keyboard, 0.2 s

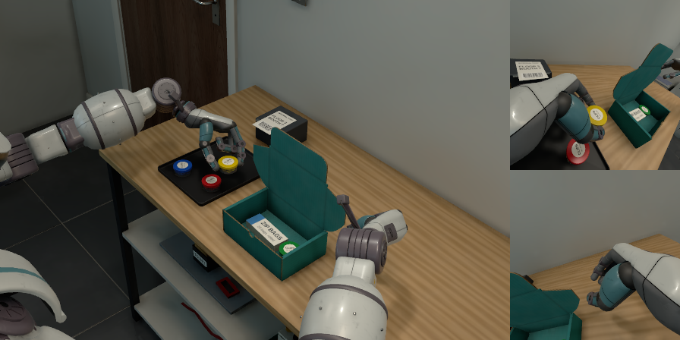R 245 980 1101, -26 64 72, 94 0 34, 29, tips 21 33 153, 30 83 154, 6 83 155. L -74 1054 1443, 25 65 -71, -94 -1 -35, 29, tips 21 -24 153, 22 -92 155, 9 -55 79. Base. Camera 1153, 0 60 80, 100 0 0

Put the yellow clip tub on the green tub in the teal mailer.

L> d1 r8 s46 q5 x15
